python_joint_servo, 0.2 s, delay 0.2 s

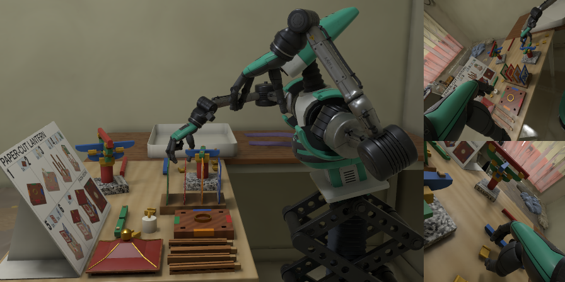R joints 106 73 -92 121 68 -56 36, 538 -219 52, 0 0 -100, 95 33 0, 38, tips 15 20 124, 23 72 125, 6 73 126, -10 40 66, -21 39 59. L joints 132 103 -56 119 123 -106 1, 298 369 335, 0 -1 -100, -86 50 0, 96, tips 15 12 123, 21 -106 124, 4 -106 125, -13 -107 122, -28 -104 102. Torso joints 137. Base. Camera 392 1473 498, 2 -98 -22, -100 -2 0
right.servo_j([1.842, 1.269, -1.612, 2.108, 1.185, -0.979, 0.623])
right.gripper.move(0.038)
right.move_thumb(0.015, 0.020, 0.124)
right.move_index(0.023, 0.072, 0.125)
right.move_middle(0.006, 0.073, 0.126)
right.move_ring(-0.010, 0.040, 0.066)
right.move_little(-0.021, 0.039, 0.059)
left.servo_j([2.297, 1.792, -0.973, 2.080, 2.145, -1.842, 0.020])
left.gripper.move(0.096)
left.move_thumb(0.015, 0.012, 0.123)
left.move_index(0.021, -0.106, 0.124)
left.move_middle(0.004, -0.106, 0.125)
left.move_ring(-0.013, -0.107, 0.122)
left.move_little(-0.028, -0.104, 0.102)
torso.move(0.137)
base.move(0.000, 0.000, 0.000)

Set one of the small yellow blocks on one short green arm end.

right.servo_j([1.819, 1.256, -1.649, 2.105, 1.112, -0.945, 0.668])
right.move_index(0.023, 0.073, 0.125)
right.move_ring(-0.010, 0.040, 0.065)
right.move_little(-0.021, 0.040, 0.059)
